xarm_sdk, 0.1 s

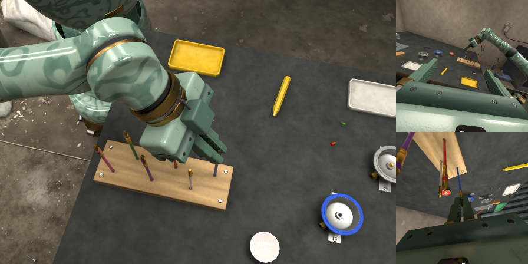R 733 -107 138, 50 31 -81, -54 84 -1, 7. L 454 258 241, 67 -74 -10, -74 -67 6, 110. Camera 861 -239 627, -32 24 -92, 60 80 0
right.set_servo_cartesian([732.7, -106.9, 137.8, -179.5, 36.0, -147.0])
right.set_gripper_position(57)
left.set_servo_cartesian([453.9, 258.3, 240.9, 148.4, -83.3, -16.0])
left.set_gripper_position(850)

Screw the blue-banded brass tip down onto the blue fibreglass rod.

right.set_servo_cartesian([731.4, -104.0, 138.0, -180.8, 35.8, -176.8])
right.set_gripper_position(50)
left.set_servo_cartesian([455.0, 258.4, 240.3, 147.9, -83.2, -15.6])
